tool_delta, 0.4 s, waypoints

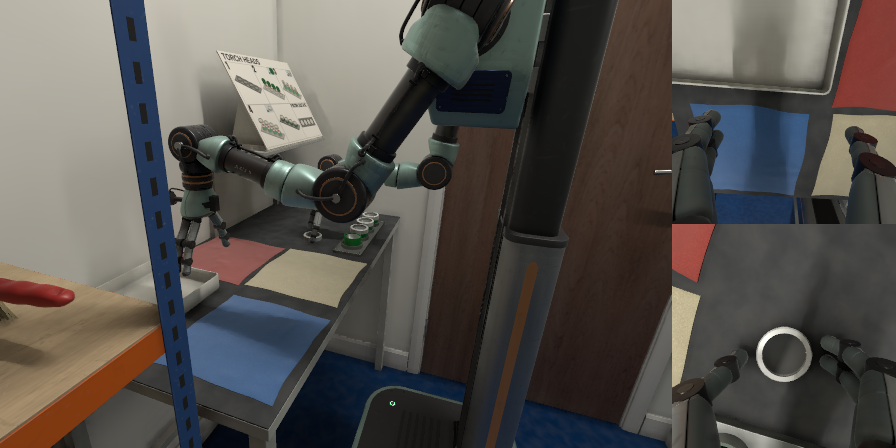R -64 444 1134, -24 97 2, -5 -3 100, 77, tips 0 -48 146, 12 47 147, -12 47 147. L -272 336 716, 0 100 0, 32 0 95, 126, tips 0 75 145, 12 -74 147, -12 -74 147. Base. Camera 1216, 1 34 94, 100 -3 0

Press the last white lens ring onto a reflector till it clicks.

R501500501505487480501t500499500i500500500m500500500 L500500500
